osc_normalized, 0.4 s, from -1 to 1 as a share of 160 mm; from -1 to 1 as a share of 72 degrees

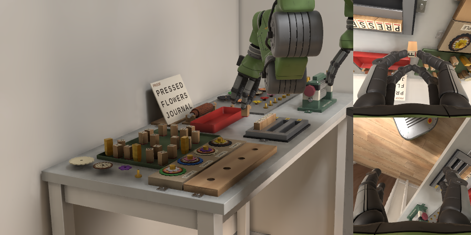R 341 -154 177, 0 0 -100, 34 94 0, 126, tips 18 -74 147, 18 74 147, -18 74 147, -18 -74 147. L 479 151 112, 23 25 -94, -74 68 0, 15, tips 18 15 146, 18 -16 146, -18 -5 146, -18 6 146. Base. Camera -1139 847 497, 93 -28 -24, -30 -95 -3

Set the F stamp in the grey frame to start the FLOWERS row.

[0.002, -0.002, -0.001, 0.000, 0.000, 0.000, -1.00, 0.000, 0.000, 0.000, 0.000, 0.000, 0.000, 0.000, 0.000, 0.000, 0.000, 0.000, 0.000, -0.098, -0.208, -0.007, -0.001, -0.002, 0.534, 1.00, 0.000, 0.000, 0.000, 0.000, 0.000, 0.000, 0.000, 0.000, 0.000, 0.000, 0.000, 0.000, 0.000, 0.000, 0.000]
